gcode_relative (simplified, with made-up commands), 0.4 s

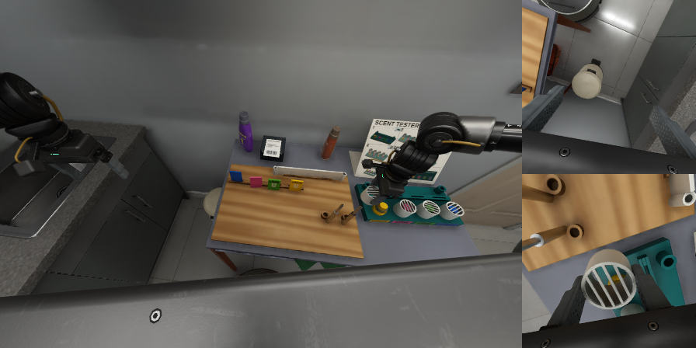R 398 -440 144, 0 1 -100, 95 -30 -1, 57. L 415 395 337, 0 0 -100, 4 100 0, 110. Base. Camera 122 -5 710, 57 -4 -82, -8 -100 0

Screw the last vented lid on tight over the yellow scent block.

T1 G91 G1 X-16.4 Y-62.4 Z-20.7 A-0.4 B-0.1 C21.5 S46.8
T2 G91 G1 X0.0 Y-0.3 Z0.1
